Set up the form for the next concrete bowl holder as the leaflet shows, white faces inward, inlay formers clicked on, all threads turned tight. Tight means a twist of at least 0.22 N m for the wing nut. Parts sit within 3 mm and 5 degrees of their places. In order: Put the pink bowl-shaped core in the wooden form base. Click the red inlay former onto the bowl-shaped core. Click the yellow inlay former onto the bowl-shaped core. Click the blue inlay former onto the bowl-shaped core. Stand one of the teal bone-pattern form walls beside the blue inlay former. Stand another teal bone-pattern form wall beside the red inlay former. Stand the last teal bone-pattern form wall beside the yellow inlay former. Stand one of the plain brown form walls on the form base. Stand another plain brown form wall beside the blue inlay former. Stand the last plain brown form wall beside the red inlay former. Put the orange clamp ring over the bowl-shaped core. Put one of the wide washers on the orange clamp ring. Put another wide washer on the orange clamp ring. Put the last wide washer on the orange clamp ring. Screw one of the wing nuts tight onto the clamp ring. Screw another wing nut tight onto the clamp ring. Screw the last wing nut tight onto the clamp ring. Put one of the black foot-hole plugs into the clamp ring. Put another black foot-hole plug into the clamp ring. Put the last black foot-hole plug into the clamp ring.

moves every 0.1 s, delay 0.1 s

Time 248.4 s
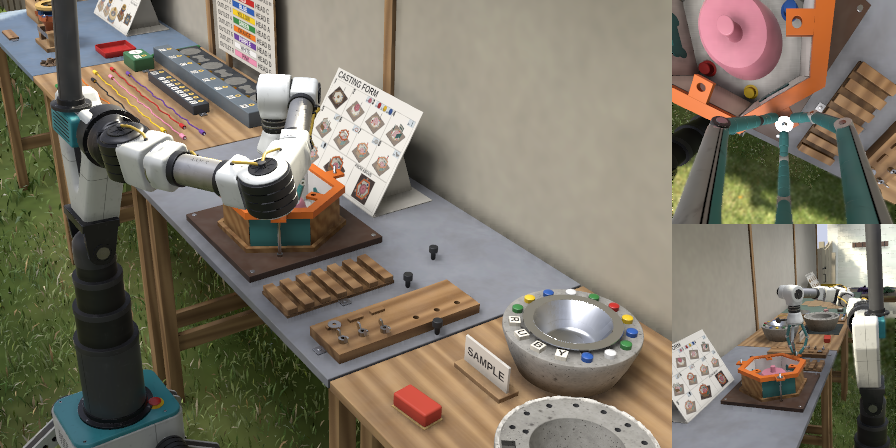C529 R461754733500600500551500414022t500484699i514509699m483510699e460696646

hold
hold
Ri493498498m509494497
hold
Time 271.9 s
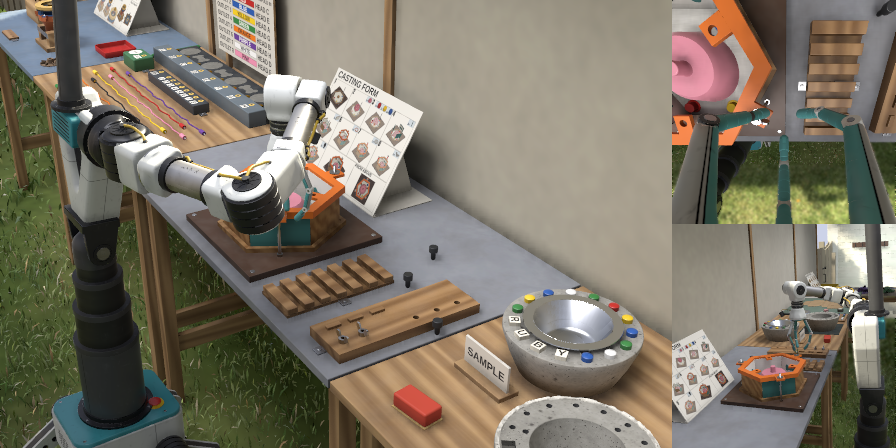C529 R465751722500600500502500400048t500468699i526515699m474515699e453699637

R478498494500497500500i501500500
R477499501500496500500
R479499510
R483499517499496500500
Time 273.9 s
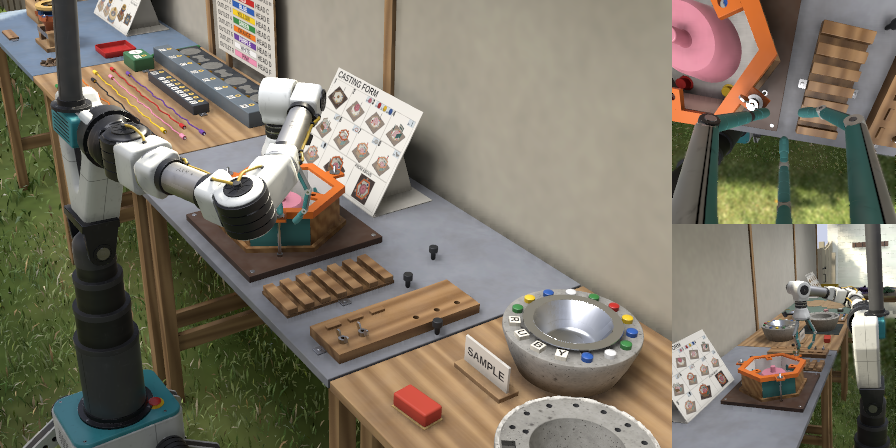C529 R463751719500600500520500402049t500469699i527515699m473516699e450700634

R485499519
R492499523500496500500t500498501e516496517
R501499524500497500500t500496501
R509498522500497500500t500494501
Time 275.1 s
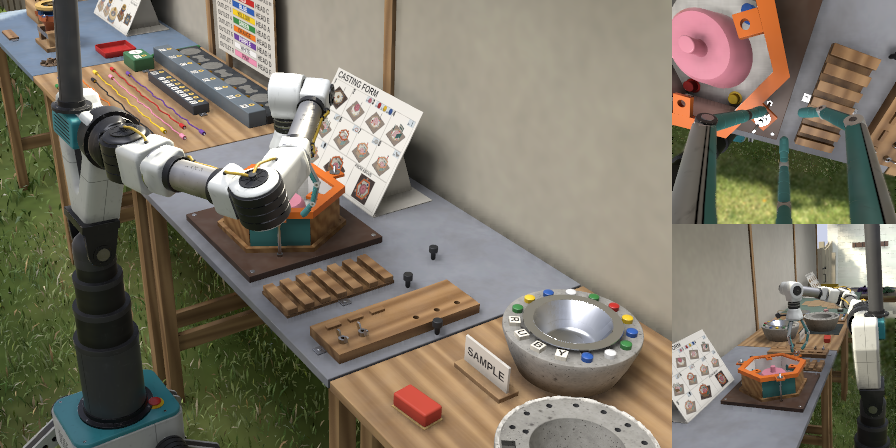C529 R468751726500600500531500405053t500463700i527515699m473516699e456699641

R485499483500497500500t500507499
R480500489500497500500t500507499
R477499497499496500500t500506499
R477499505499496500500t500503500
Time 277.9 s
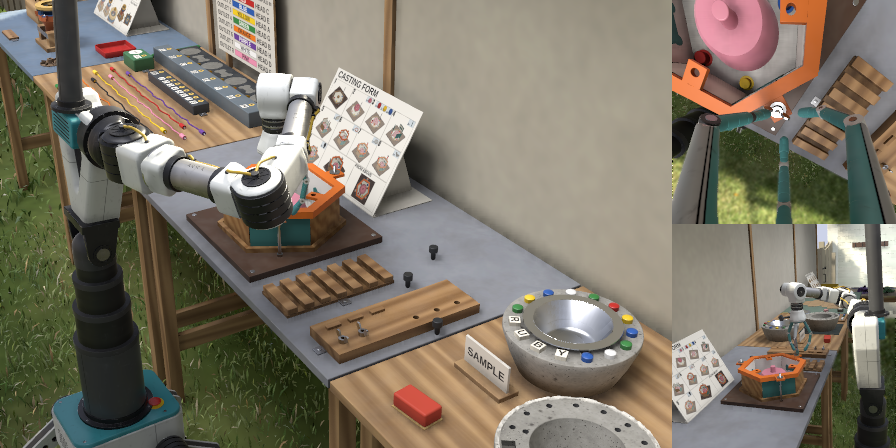C529 R462752729500600500554500416049t500470699i527515699m473516699e459699643

R522498497500497500500
R519499489500497499500t500501500
R513499482500497499500t500503500
R505499481500497499500t500505500
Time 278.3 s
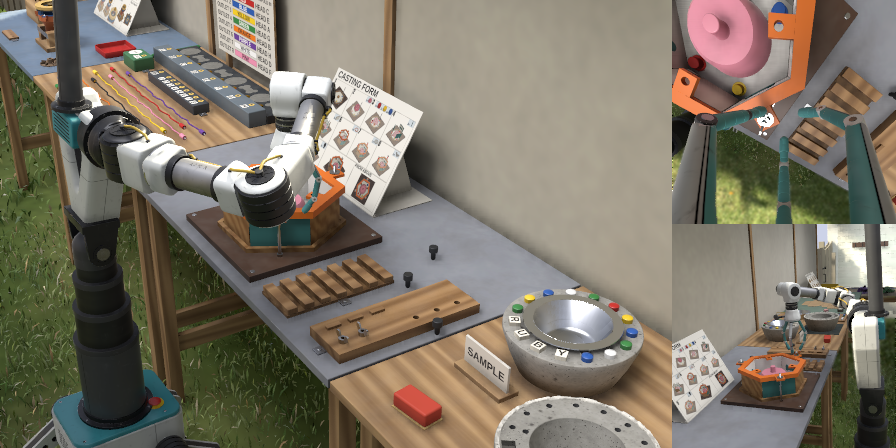C529 R469751729499600500557500418053t500463700i527515699m473516699e459699644

R494499498t500506500
R483500517t500507499
R470500529t500506499
R462500529t500502499
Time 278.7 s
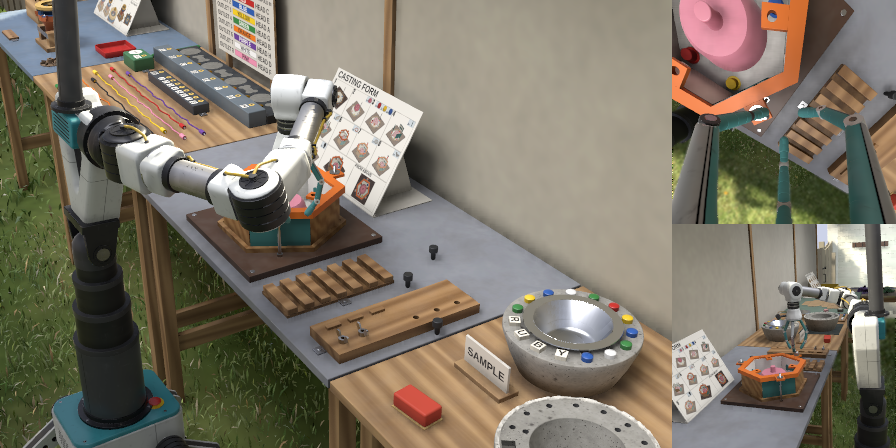C529 R469752727500600500559500419050t500468700i527515699m473516699e458700642

R468499520t500499500
R480499510e503496504
Re498496497
Rt500499500
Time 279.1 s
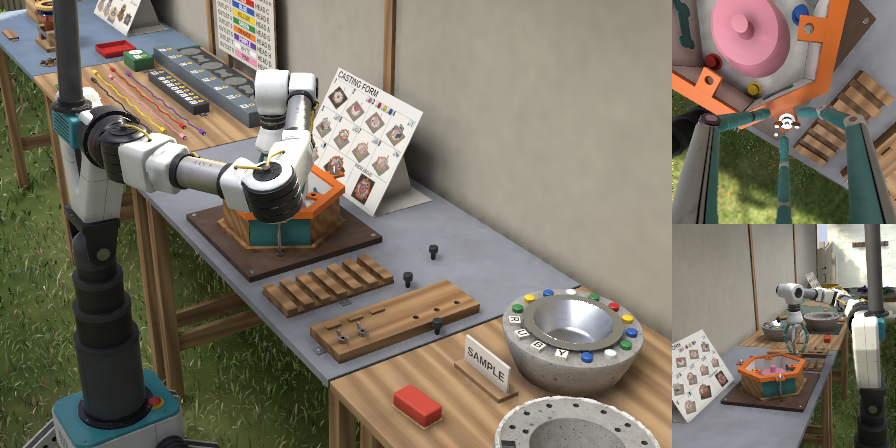C529 R459752735501600499559499419049t500469699i527515699m473516699e463699649

hold
hold
hold
R499499501500502500500t500503500i498499500m502498500
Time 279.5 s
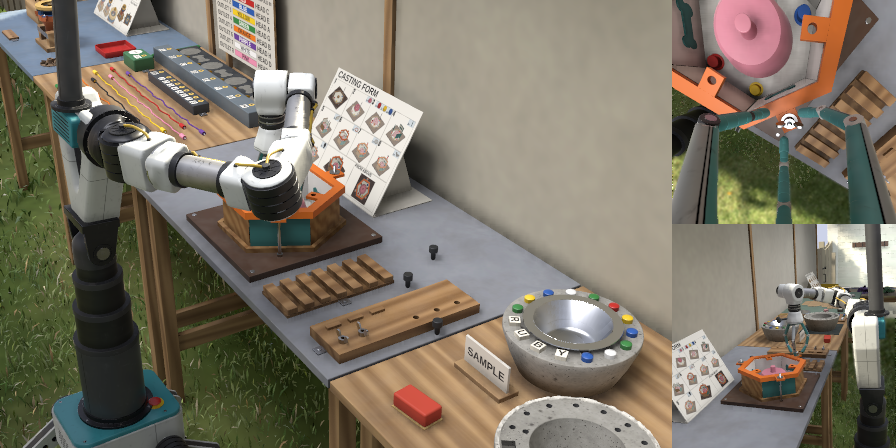C529 R459752735500600500559500419050t500468700i527515699m473516699e462698649

R499499501500505500500t500505500i496498500m504497500
R499499501500510500500t500505500i496498500
R500499502500517500500t500505500i496498500m504498500
R501499502500527500500t500505500i496498500m504498500
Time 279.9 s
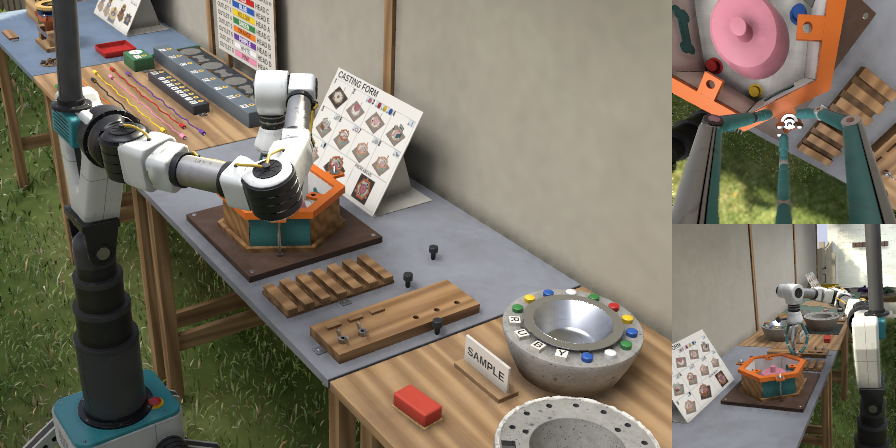C529 R459752735500600500554500416041t500474699i523513699m477513699e462698649

R502499502500536500500i496498500m504498500
R502499501500542500500t500506498i493496498m508496498
R502498501500545500500t500501500i499499500m501500500
R502498500500546499500
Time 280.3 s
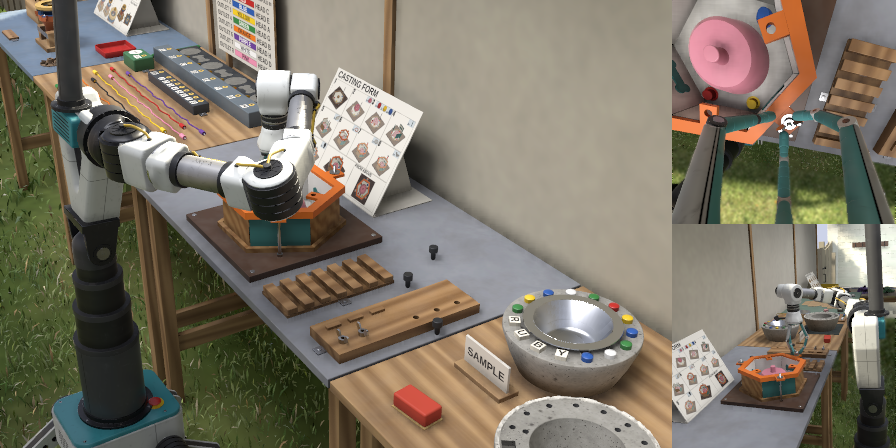C529 R460752735500600500517500401026t500480698i517510698m484510698e463698649

R503498500500546499500
R503499500500546499500
R502499499500546500500i500503501m500499500
R502499498500546500500e496499494
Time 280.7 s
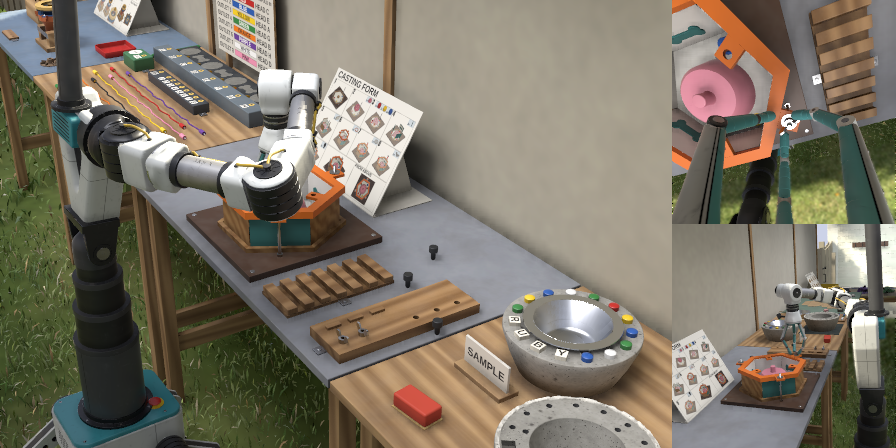C529 R462752735500600500465500406030t500479699i519509699m481512699e463698649

R502499498500546500500i500504501
R502499497500546500500m500498500
R501499497500546500500
R500499497500546500500i501504501
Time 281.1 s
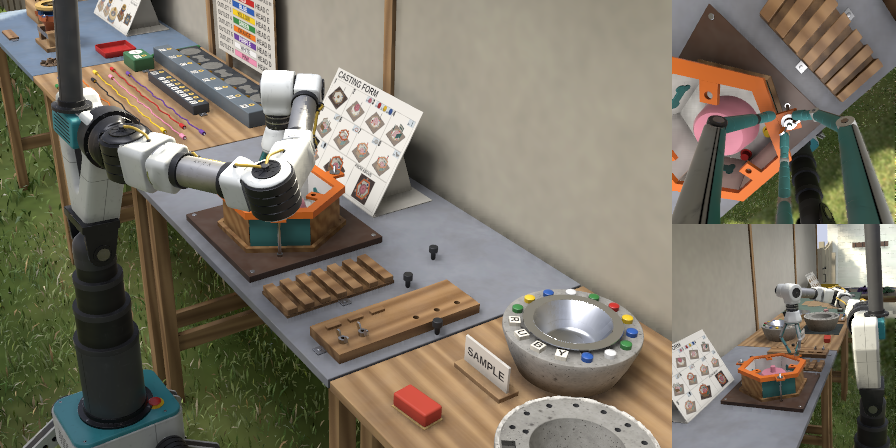C529 R463752734500600500419500441031t500479699i519510699m481512700e462698648

R500499497500546500500e495498493
R499499496500546500500
R499499496500546500500i500504500
R498499496500547500500i500505500m501497500
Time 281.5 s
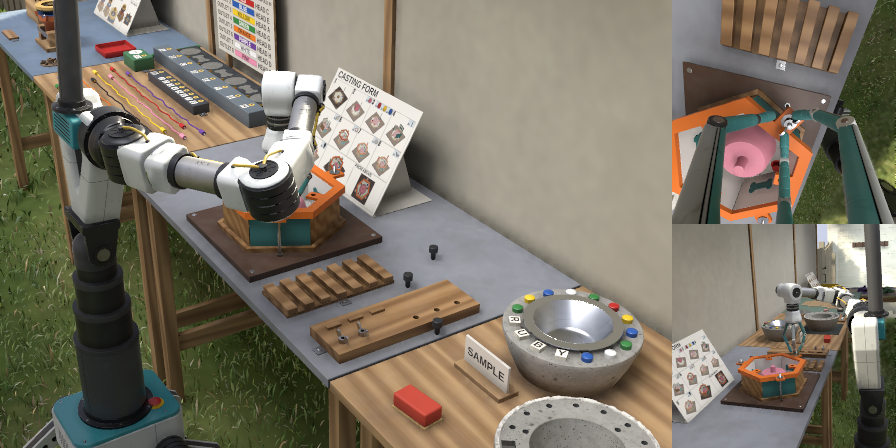C529 R463752733500600500401500489031t500479699i519509700m480512700e461697646

R498499496500547500500
R497499497500547500500
R497499497500546500500i500507501m502495499
R496499497500546500500i500508501m502494499
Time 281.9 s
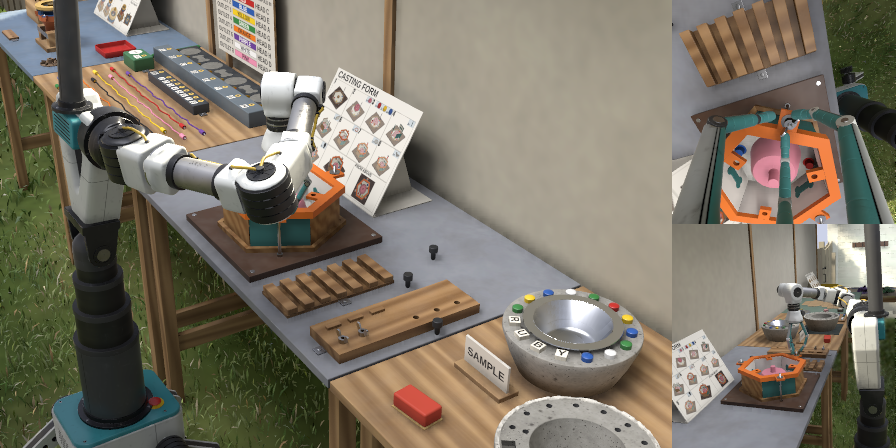C529 R463752732500600500406500535032t500479699i519508699m480514700e460698645

R496499497499545500500i500509501m502493499e496498495
R496499498499537500500i500510501m502491498
R497499499500528500500i500512501m502489498
R497499500500521500500i499514501m502488498
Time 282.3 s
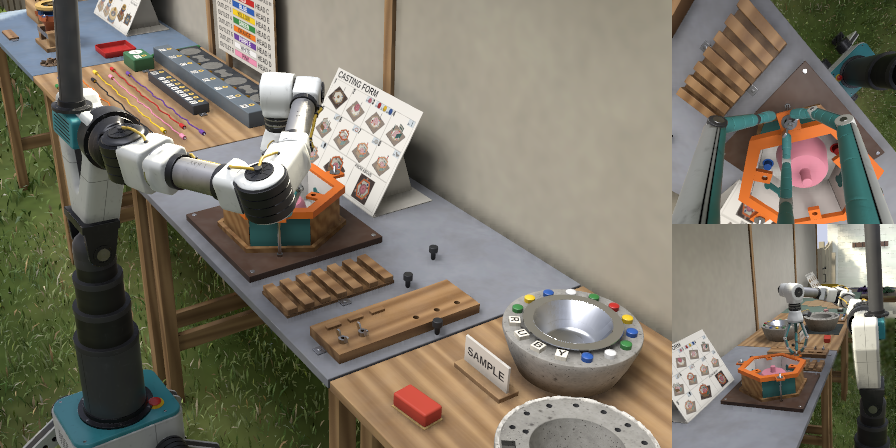C529 R462752730500600500432500573032t500479699i519505699m480517700e459697644

R499499501500498500500i499515501m503486498
R499499501i499516501m503485498
Ri499517501m503484497
Rm503485497
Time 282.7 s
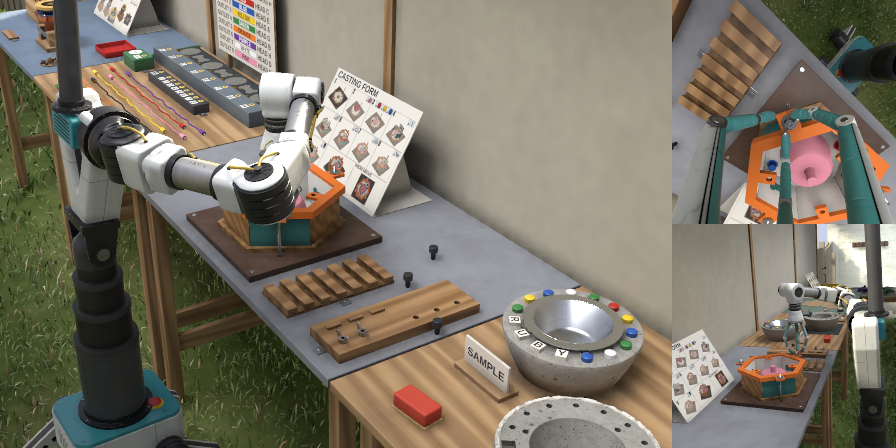C529 R462752730500600500433500574032t500479699i519507699m480515700e459697644

Ri499517501m504484497
R499499501500500500500t500497500i502518501m502485497
R499498501500495500500t500496500i503520501m501485497
R499497501500489500500i504520501m500485497
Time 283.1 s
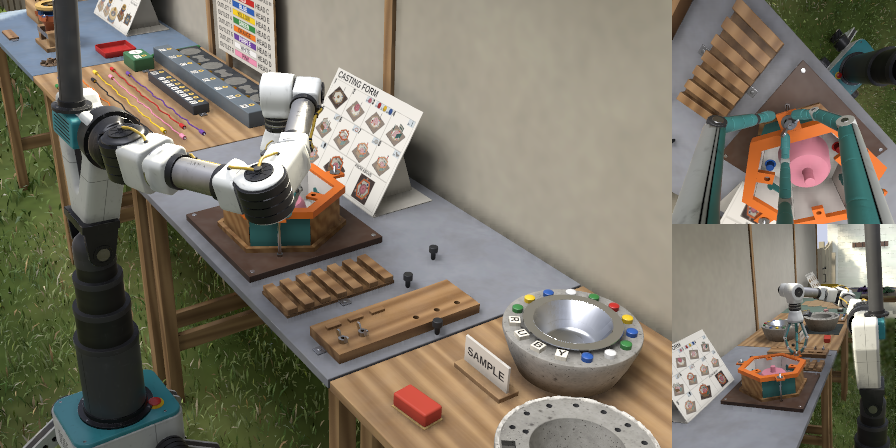C529 R462752730500600500431500573033t500477699i520508699m480515700e459697644

R499490499500489500500i504521501
R501482495m500485497
R509482480m501485497
R520490461499499499500i500492500
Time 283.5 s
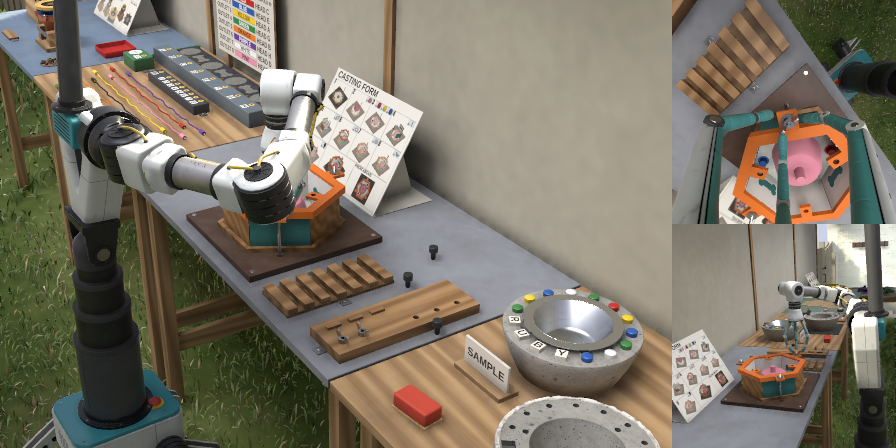C529 R463749730499600500424499565046t500475699i523529700m475506699e459697644

R527501447500499499500i499485500m502505501
R530508441500497499500i498486499m500512502
R531511440500497500500m499512502
R531513440499496500500
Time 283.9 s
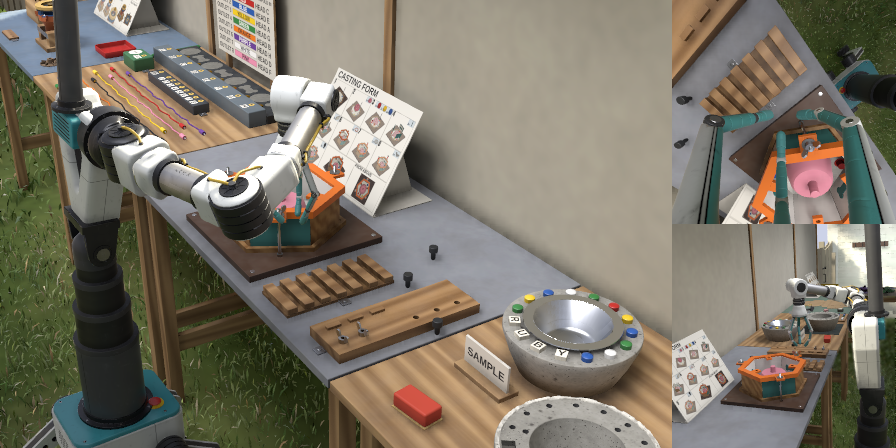C529 R473750711499600501422499563037t500475699i522514699m479510699e445700630

R531514440499496499500i500499500
R531515440499495499500
R531515440499495499500e466507477
R531515440499496499500e471508481
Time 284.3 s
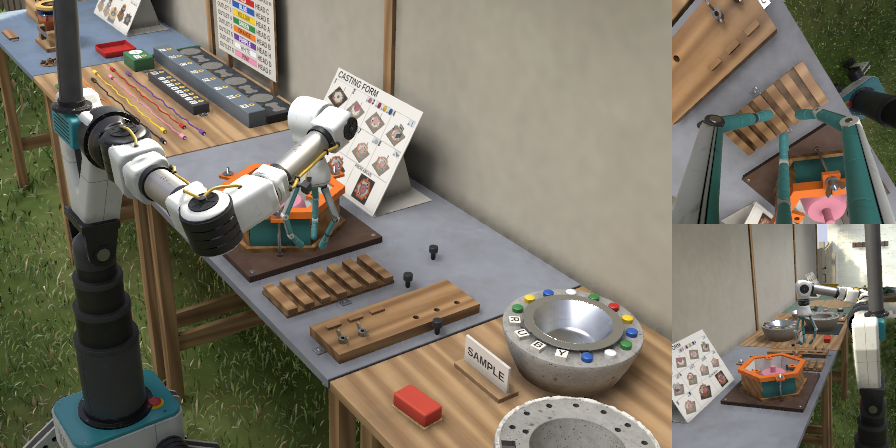C529 R482754693499600500419499559038t500475699i522513699m478512699e436702623

R531515441500496499500
R531515440500496499500
R530516440499496499500
R530517440499496499500
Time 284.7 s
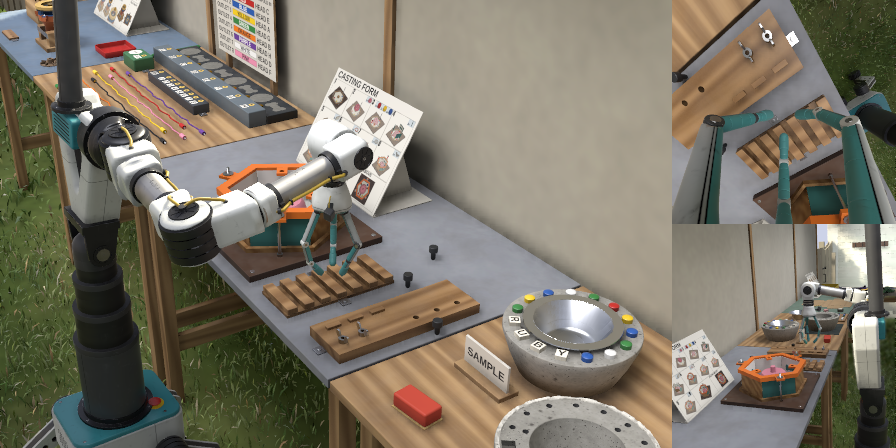C529 R494761671499600501416499555038t500475699i522513699m478512699e425704617

R530519442499496499500
R529519443499497499500e495503497
R524519453
R518517465
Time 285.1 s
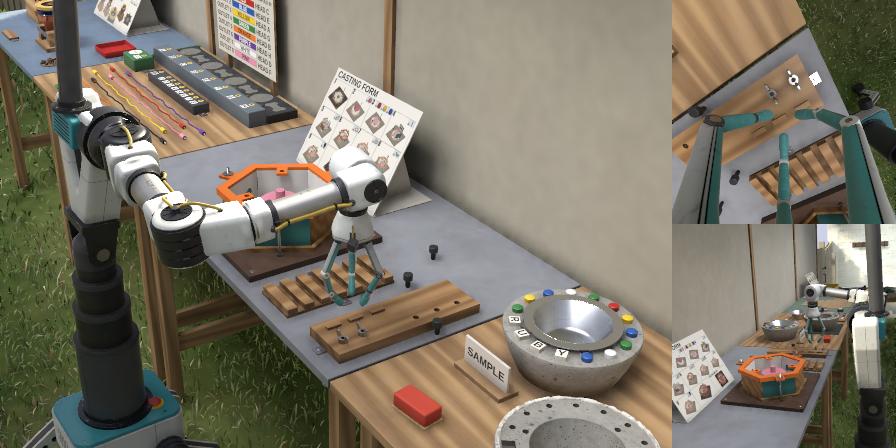C529 R503766654499600500414499552038t500475699i522513699m478512699e423704616

R510512480499499499500
hold
hold
R499499500
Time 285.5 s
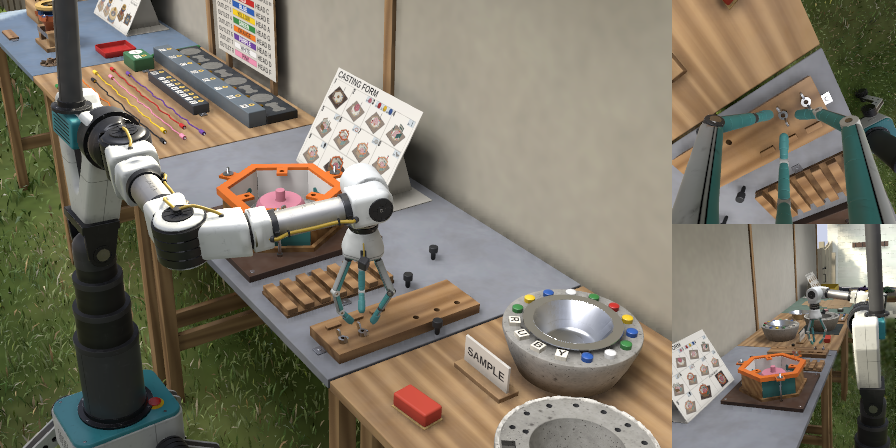C529 R507771647500600500414500551038t500475699i522513699m478512699e423705616

hold
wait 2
R499506501
R499515501
R499522501
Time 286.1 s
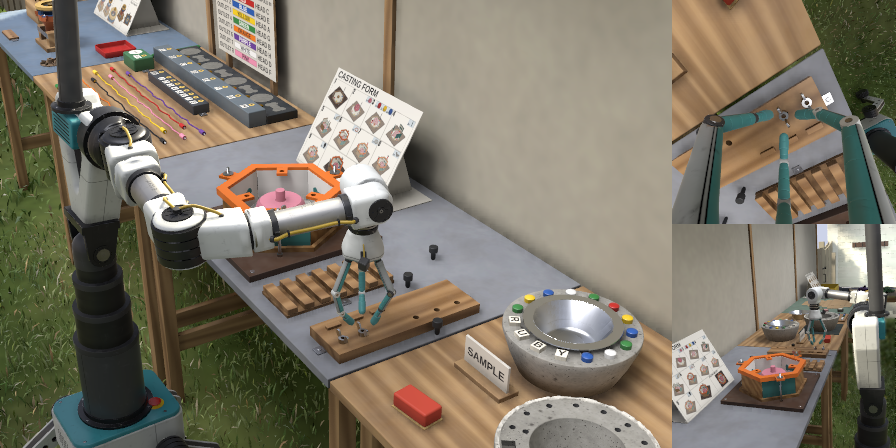C529 R507773647500600499414500551038t500475699i522513699m478512699e423704616

R499523501
R499516501
hold
hold
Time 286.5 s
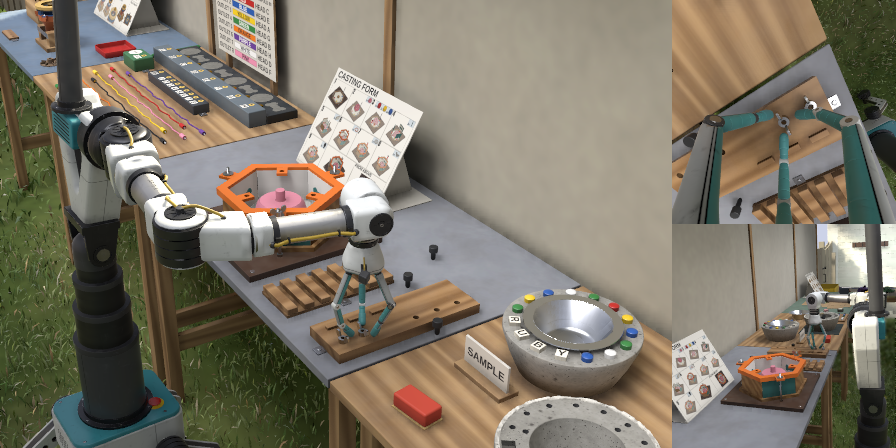C529 R507779647500600499414500551038t500475699i522513699m478512699e423704616

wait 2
Rt500505500i496498500m504498500
hold
Rt500505500i496498500m504498500
Rt500505500i496497500m504498500
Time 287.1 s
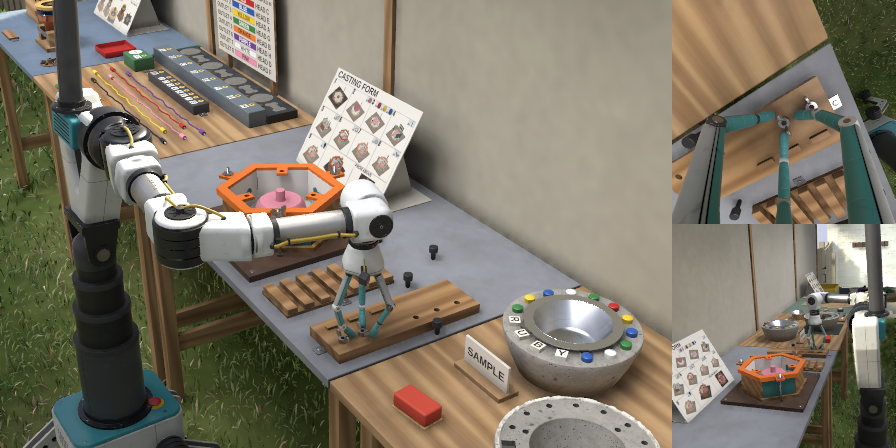C529 R507779647500600499414500551031t500479699i519511699m481511699e423704616

Rt500505500i496497500m504498500
Rt500505500i496498500m504498500
Rt500505500i496498500m504498500
Rt500505500i496498500m504498500
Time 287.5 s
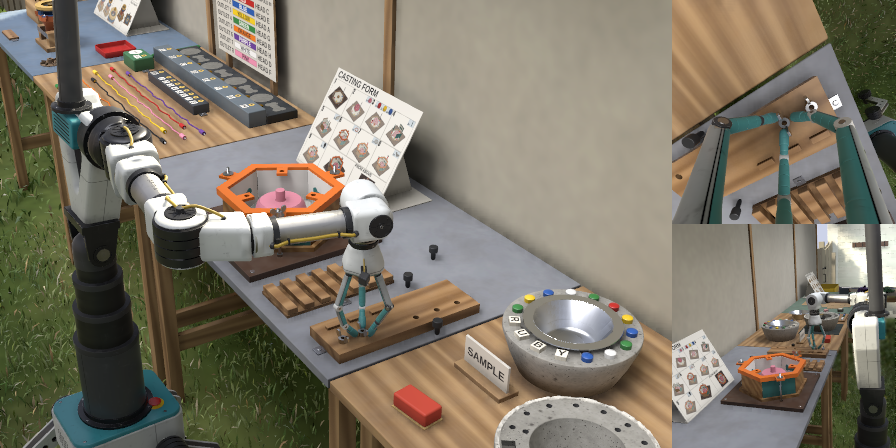C529 R507779647500600499414500551019t500485699i514508699m486508699e423704616

Rt500505500i496498500m504498500
Rt500499500i500500499m504497500
Rt500506498i492495497m507496497
Rt500512495i485491494m514492494
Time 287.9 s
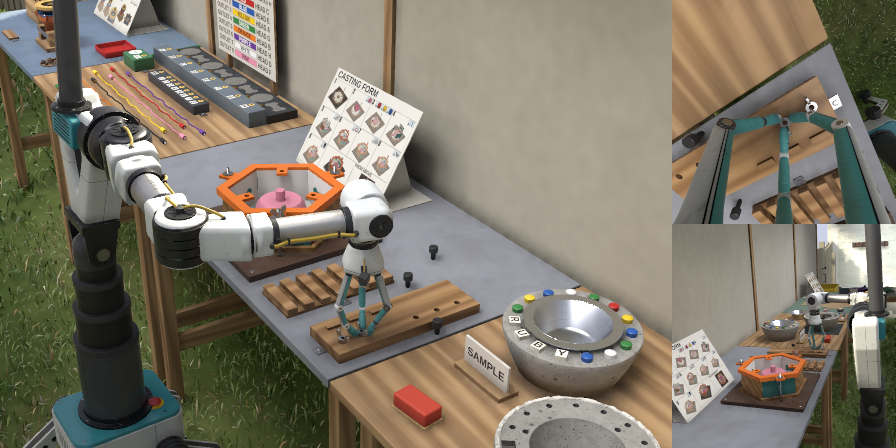C529 R507779647500600499414500551015t500488700i513508700m488507700e423704616

Rt500516494i481489492m517491492
Ri482490493
R498494502m518489492
R498485505i481490492
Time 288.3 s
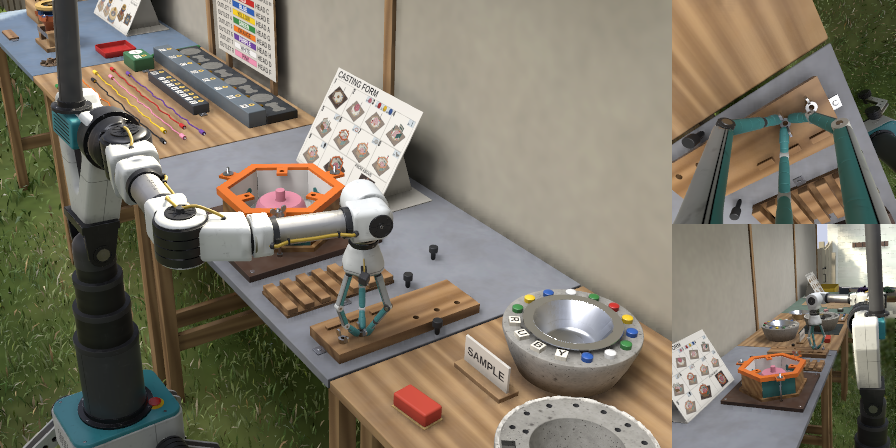C529 R507779647500600499414500551012t500490699i512507699m489507699e423704616

R497477517501499500500m519488491
R495474537i484493494m519487491
R494474554500498500500t500514495
R492476565500497500500i483493493m519486491
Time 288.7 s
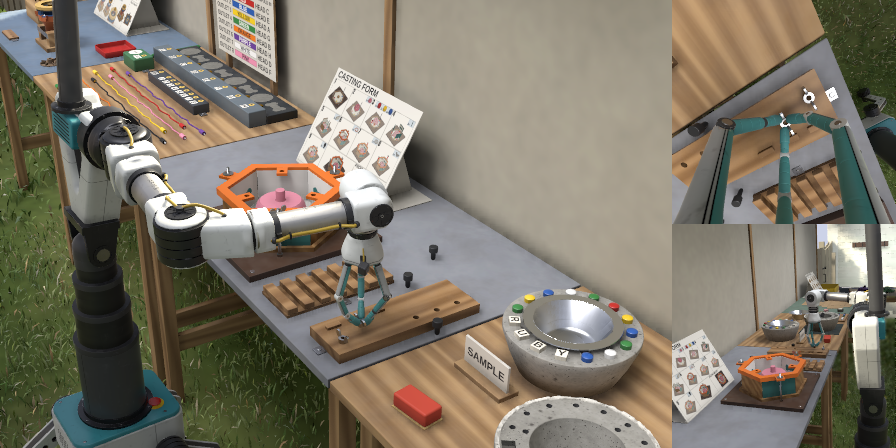C529 R507774652500600500414500550009t500490698i509505698m490507699e424704616

R492478569500496500500
R491479570500495500500
R491480571500495500500
R492480571500494500500
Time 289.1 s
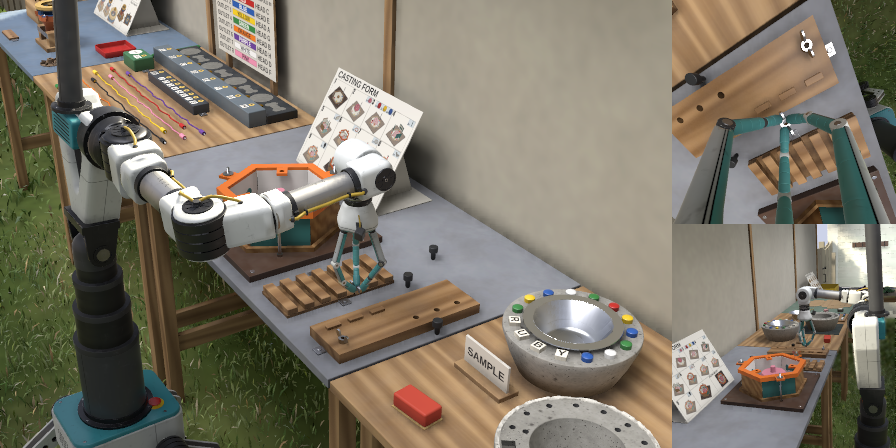C529 R505767673500600500412501547009t500491698i509505698m489507699e433703621

R491481571500494500500
R491481571501494500500
R491482571501494501500
R492482571501494500500i482493493m518485491e538491537
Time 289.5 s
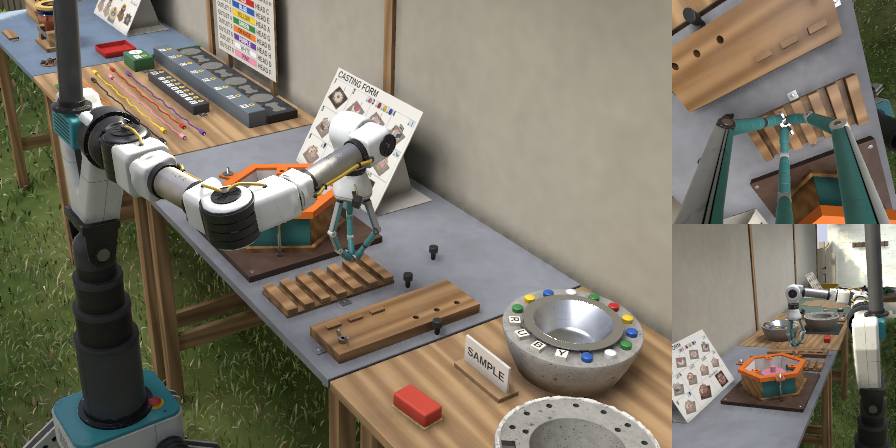C529 R503761697501600499409501541009t500491698i509505698m489507699e446702630

R492482571501494500500e537488541
R491482571500494500500
R491482570500494500500i484493494m520487491
R491483571500494500500i486489493m522490491
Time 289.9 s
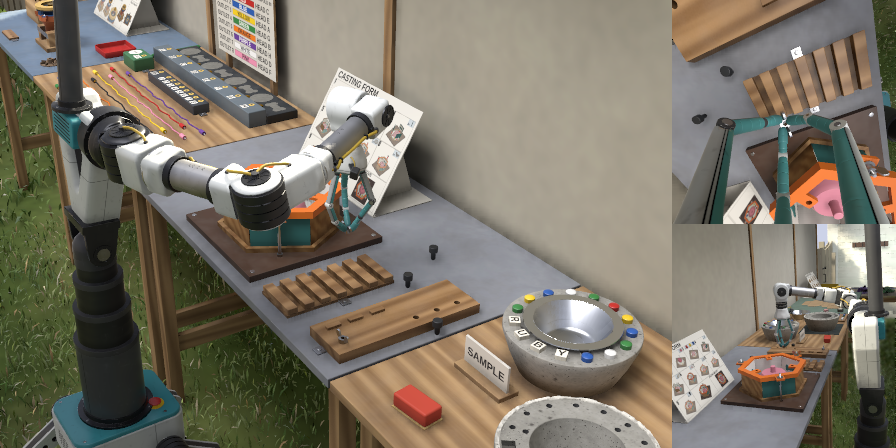C529 R501755720500600500406500535008t500491698i507508698m488503699e459699644

R491483571501494500500t500508497i487487493m516497495
R491484571501494500500t500506498i490489494m513499496
R491485571501494500500e524487557
R492485572500494500500t500506498e521487559
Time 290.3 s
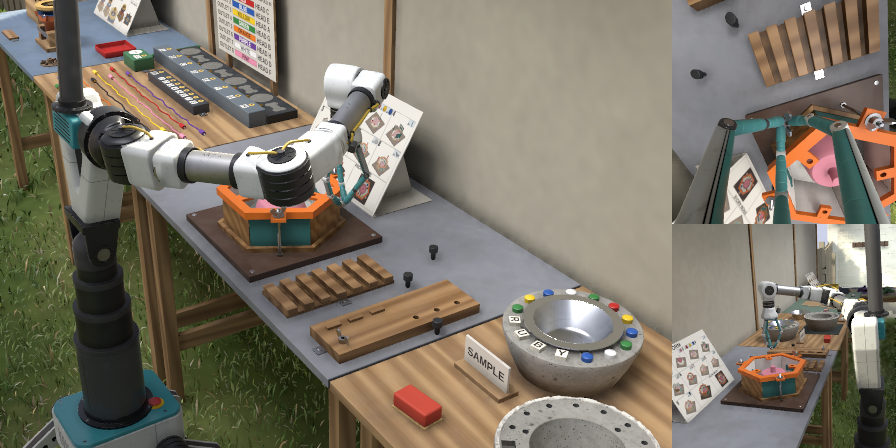C529 R499750743500600500404500528006t500494697i508509699m489500698e470695661

R492486572500494499500
R491487572501495499500
R491489572501496499500
R491492571501496499500
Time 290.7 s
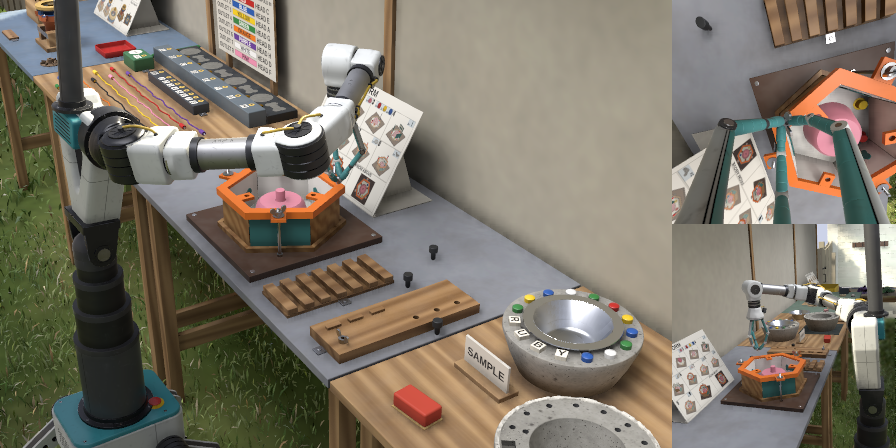C529 R497746767500600500402500522006t500494697i508509699m490501698e476691682

R492497564
R493504550
R495507533
hold
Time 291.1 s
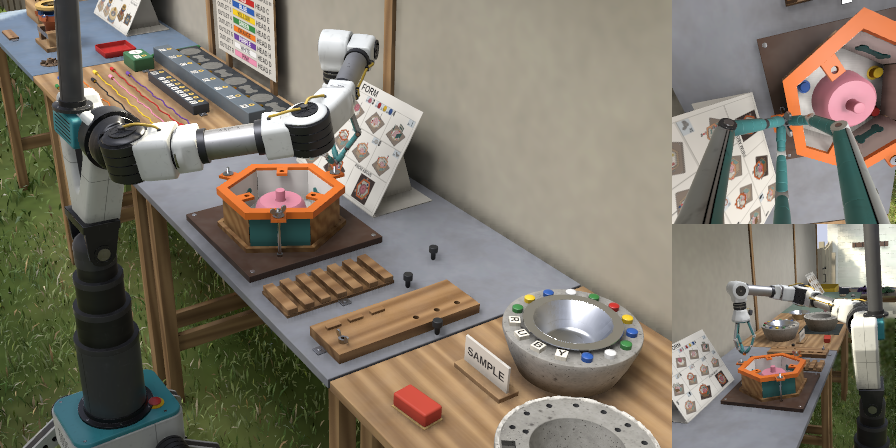C529 R495745788500600500402500518006t500494697i508509699m490501698e478689702

hold
hold
hold
R498499501500500500500
hold
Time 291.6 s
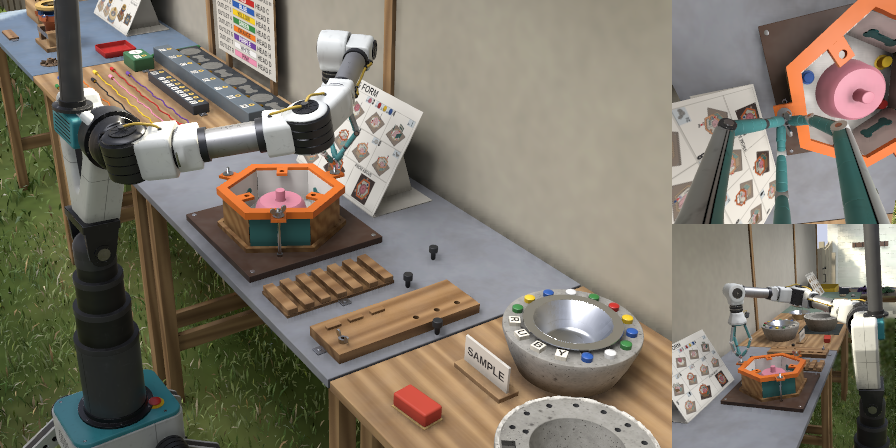C529 R494747792501600501402500518006t500494697i508509699m490501698e479690706

hold
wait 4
R499499499
hold
hold
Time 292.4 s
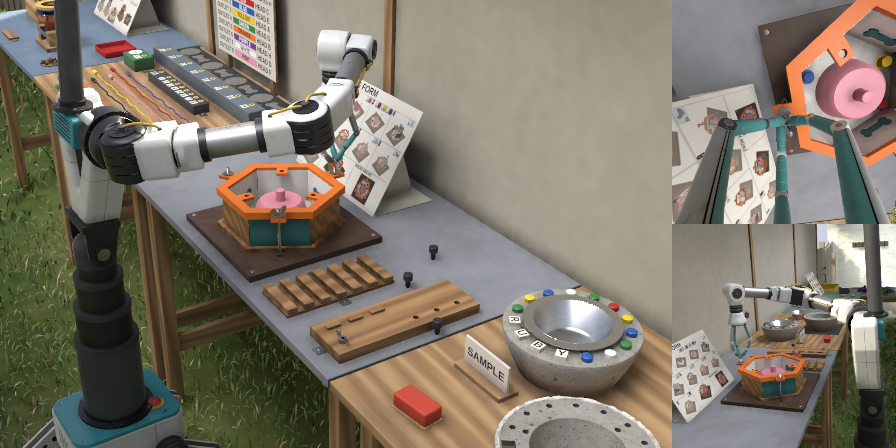C529 R494747792500600500402500518006t500494697i508509699m490501698e479690706

hold
R498498500
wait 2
R499499501497495503500
R501499503494490507500
R502500504492486510500
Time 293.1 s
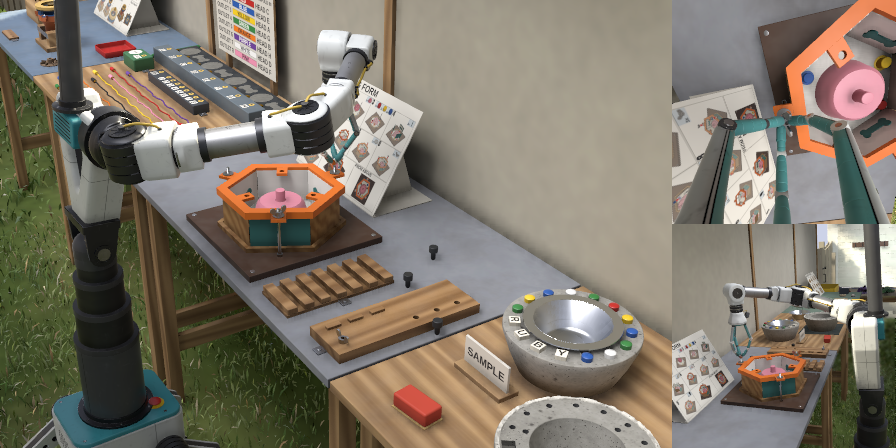C529 R494747792500600500402500517006t500494697i508509699m490501698e479690706

R502500505492484512500e496495530
R502500504492483513500t500507498i488488494m514497495e494492530
R502499504493483513500t500508497i486488493m516496494e493489533
R502500504493483513500e492491536
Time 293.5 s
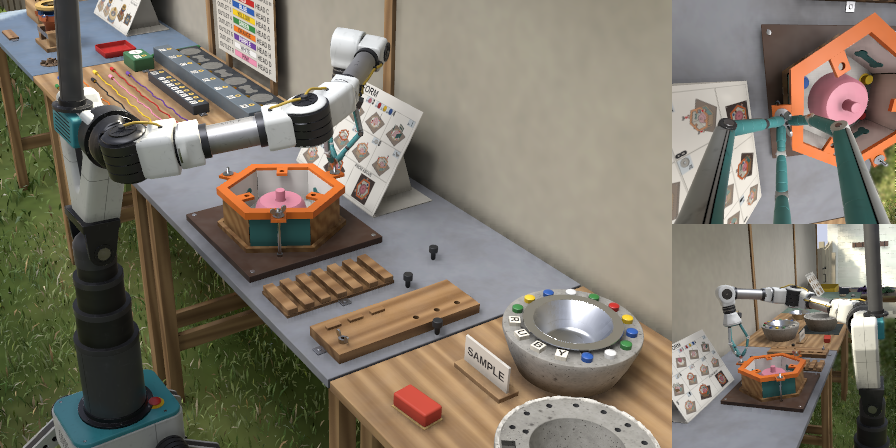C529 R495747793486598489401486499006t500494697i508509699m490501698e477688718

R503501504494483513500e492495539
R503500504494484514500e489498542
R502500504495484514500t500509497i485487492m517496494e488500544
R502500503496485514500t500510496i483486491m519495492e486498544
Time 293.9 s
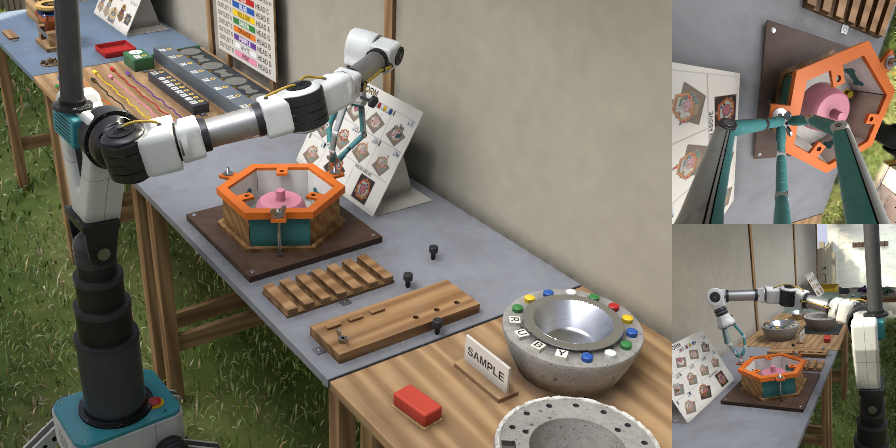C529 R495747793475595479406471484006t500494697i508509699m490500698e475686727

R500501503496487513500e482495543
R501499502497490509500e483493536
hold
hold
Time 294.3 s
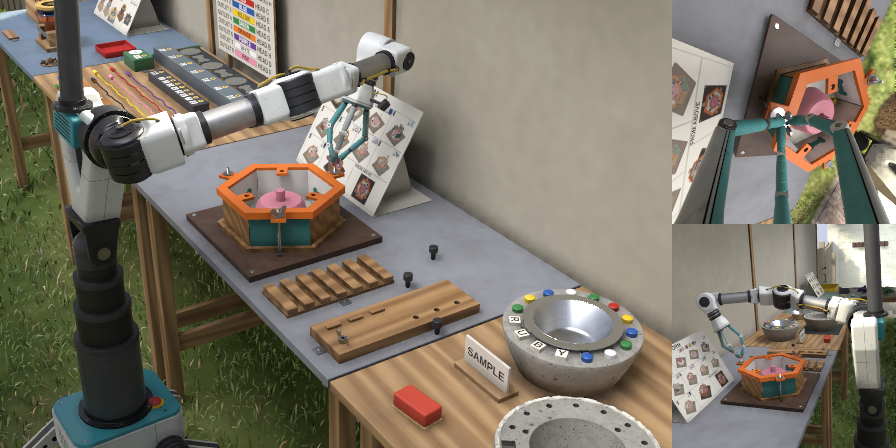C529 R495748793464588470415456472006t500495697i508509699m490500698e470684741

hold
hold
R498499500500500500500
hold
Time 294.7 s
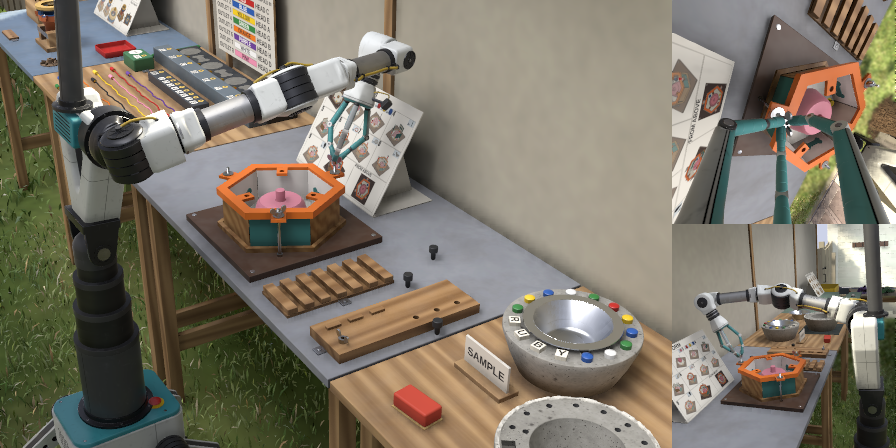C529 R496747794464588469416455470006t500495697i508509699m490500698e469683743

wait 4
R497499499
hold
hold
hold
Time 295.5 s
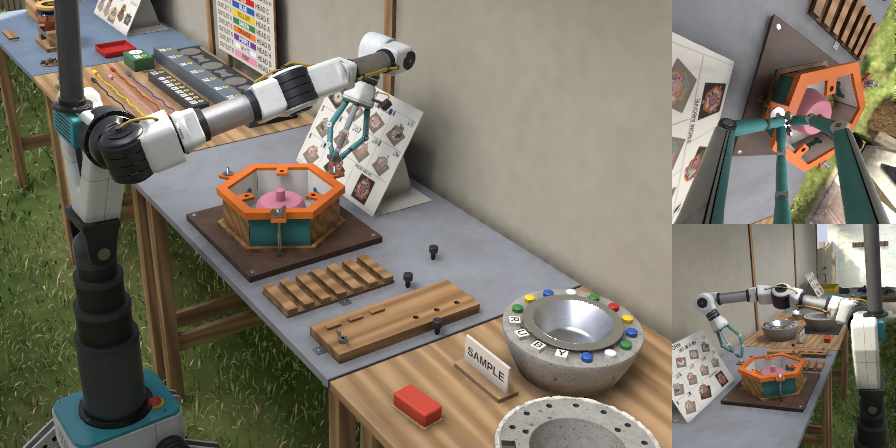C529 R496747793464588469416455470006t500495697i508509699m490500698e469683743

hold
R498500500500500501500
R498502500
R498504500
R498505500
R497506500
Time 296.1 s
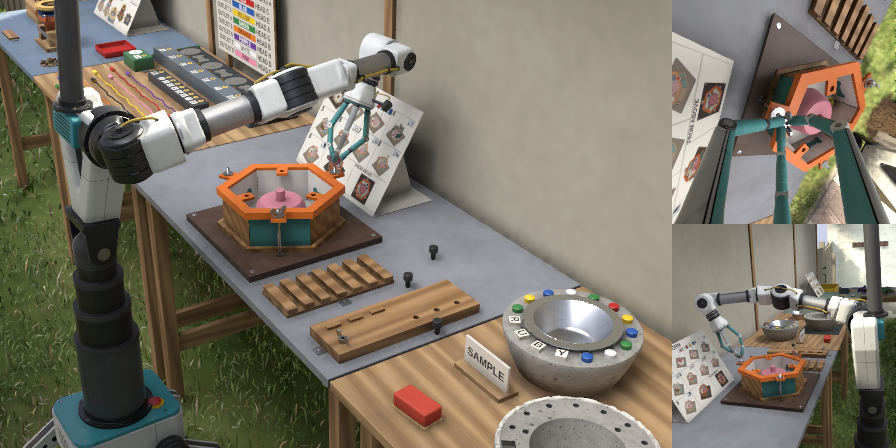C529 R496748793463588469416454470006t500495697i508509699m490500698e469684743

R497507500
R498507499
R498498499
hold
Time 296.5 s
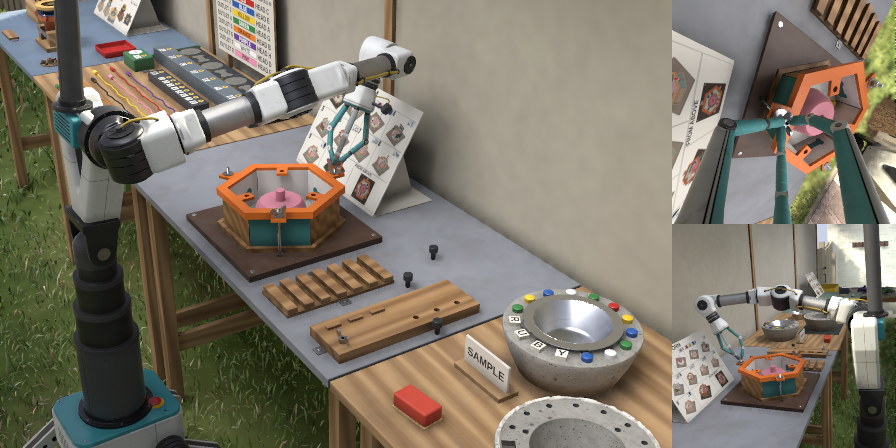C529 R495750794463588469416454470006t500495696i508509699m490500698e469685743

hold
hold
hold
hold
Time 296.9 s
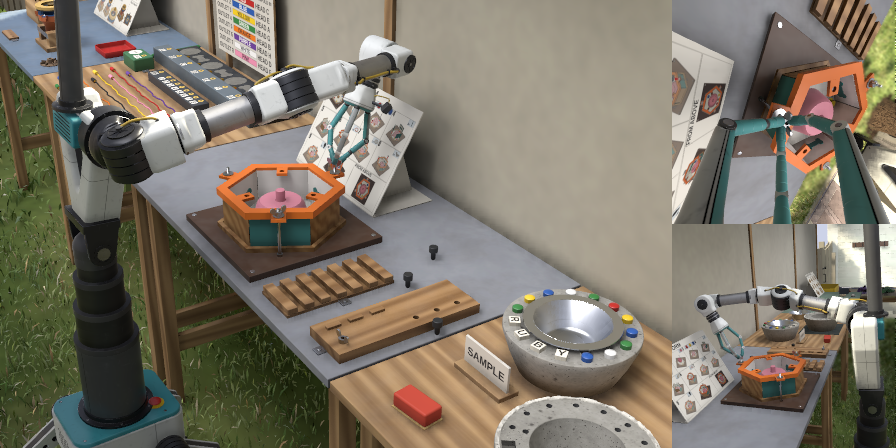C529 R496749793463588469416454470006t500495696i508509699m490500698e469684743

Rt500507498i487488493m515497495
R498499500t500505499i489489494m512499496
R498500500
R498501500
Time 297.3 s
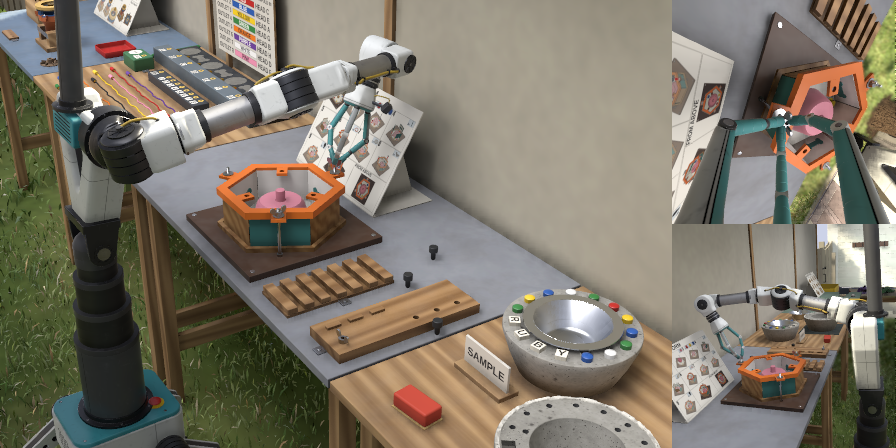C529 R496749793463588469416454470006t500494697i508509699m490500698e469685743

R498503500
R498504500
R498505500
Rt500507498i488489494m513498496
